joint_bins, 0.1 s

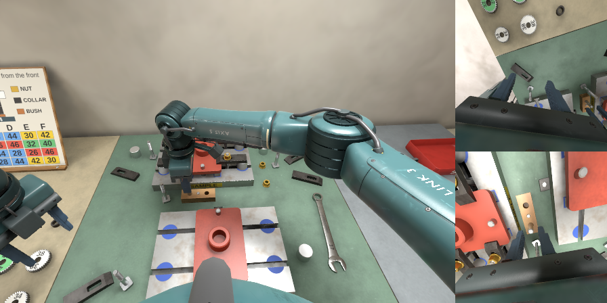R joints 79 -6 -94 59 -99 82 -25, 492 83 932, 0 0 -100, -100 -1 0, 28. L joints 91 83 -98 135 -95 85 -68, 309 311 1012, 1 0 -100, 87 -50 1, 61. Torso joints 473. Base. Camera 112 -4 1406, 72 -4 -69, -5 -100 0

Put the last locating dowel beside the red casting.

127 127 127 126 127 127 127 66 128 128 128 128 128 128 128 142 128 128 128 128
